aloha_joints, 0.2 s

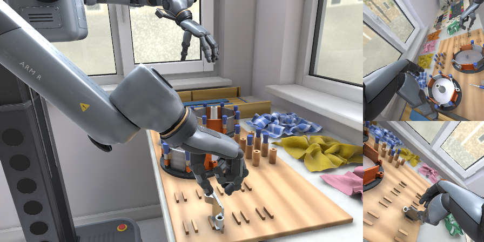R joints -42 84 -9 96 -13 3 93, 382 -543 98, 7 0 -100, 100 -3 7, 18, tips 16 30 123, 25 64 125, 6 64 125, -13 40 66. L joints 76 55 -76 105 -106 47 -158, 499 -30 275, 1 -1 -100, -65 76 -1, 96, tips 17 13 122, 29 -106 123, 6 -107 125, -18 -107 121. Torso joints 757. Base. Camera 236 -916 368, 20 92 -34, 97 -23 -4
[1.326, 0.953, -1.328, 1.833, -1.847, 0.812, -2.758, 1.00, 0.017, 0.013, 0.122, 0.029, -0.106, 0.123, 0.006, -0.107, 0.125, -0.018, -0.107, 0.121, -0.738, 1.472, -0.159, 1.676, -0.220, 0.045, 1.615, 0.18, 0.016, 0.030, 0.123, 0.025, 0.064, 0.125, 0.006, 0.064, 0.125, -0.013, 0.040, 0.066, 0.757, 0.000, 0.000, 0.000]

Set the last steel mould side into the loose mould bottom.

[1.326, 0.953, -1.328, 1.833, -1.846, 0.812, -2.758, 1.00, 0.017, 0.013, 0.122, 0.029, -0.106, 0.124, 0.006, -0.107, 0.125, -0.018, -0.107, 0.121, -0.676, 1.437, -0.219, 1.646, -0.228, 0.043, 1.593, 0.19, 0.016, 0.029, 0.124, 0.026, 0.064, 0.125, 0.006, 0.063, 0.124, -0.013, 0.041, 0.066, 0.757, 0.000, 0.000, 0.000]
